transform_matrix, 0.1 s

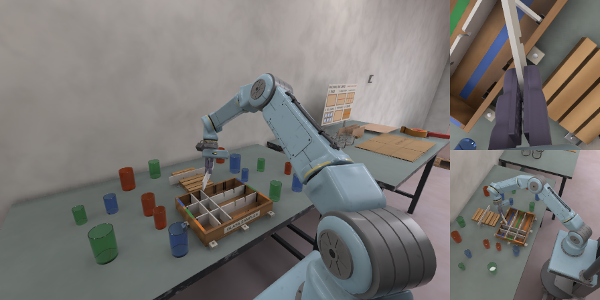R 628 -52 110, -34 31 -89, 67 74 1, 3. Base. Camera -4 315 476, 76 -54 -35, -58 -82 1
matrix: -0.663 0.669 -0.336 0.628 0.593 0.743 0.311 -0.052 0.458 0.007 -0.889 0.110; gripper: 0.003
base: 0.000 0.000 0.000

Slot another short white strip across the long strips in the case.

matrix: -0.747 0.545 -0.380 0.603 0.482 0.838 0.254 -0.056 0.458 0.007 -0.889 0.110; gripper: 0.000
